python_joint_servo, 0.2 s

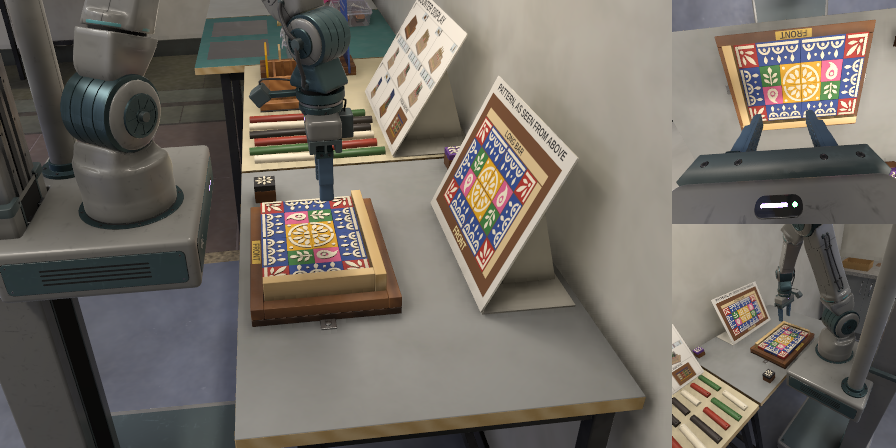R joints -55 20 -75 138 31 41 136, 369 -64 168, 0 0 -100, -1 100 0, 60. Torso joints 532. Base. Camera 308 -972 640, 7 85 -52, 99 -10 -3
arm.servo_j([-0.957, 0.356, -1.305, 2.407, 0.545, 0.712, 2.371])
arm.gripper.move(0.060)
torso.move(0.532)
base.move(0.000, 0.000, 0.000)

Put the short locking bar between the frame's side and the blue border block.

arm.servo_j([-1.141, 0.335, -1.414, 2.379, 0.490, 0.772, 2.503])
